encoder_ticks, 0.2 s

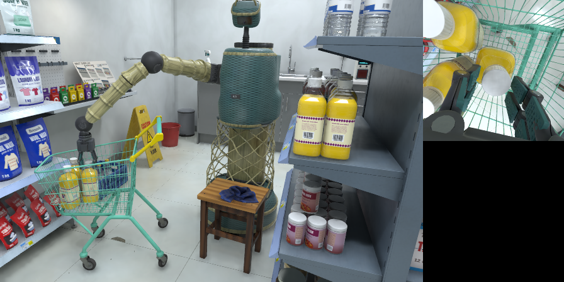R joints 103 12 -34 69 -135 46 94, 803 -625 572, 0 0 -100, -53 85 0, 54. Torso joints 489. Base. Camera 1943 591 1195, -88 -37 -29, -40 92 2
3220,2181,1665,2827,507,2569,3121,54,489,0,0,2048

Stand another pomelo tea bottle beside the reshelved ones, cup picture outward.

3209,2183,1666,2819,511,2569,3122,54,489,0,0,2048
